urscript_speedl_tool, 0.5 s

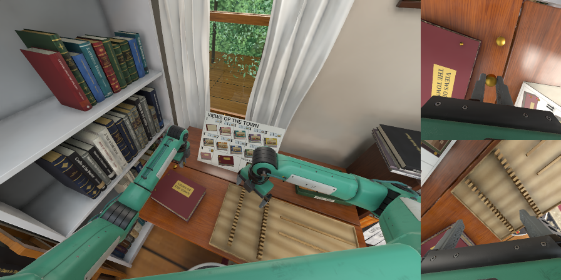R 168 591 292, -1 100 1, 62 1 -78, 110. L -134 682 500, 0 100 -1, 35 0 94, 21. Base. Head -6 45. Camera 774, 1 71 70, 100 -2 0

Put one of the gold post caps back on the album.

speedl(in_tool([0.000, 0.000, 0.000, 0.00, 0.00, 0.00]), a=5) # right
rq_move(0) # right
speedl(in_tool([0.086, -0.197, -0.009, -0.01, -0.01, -0.97]), a=5) # left
rq_move(255) # left
set_base([0.000, 0.000, 0.000])
set_head([0.00, 0.00])
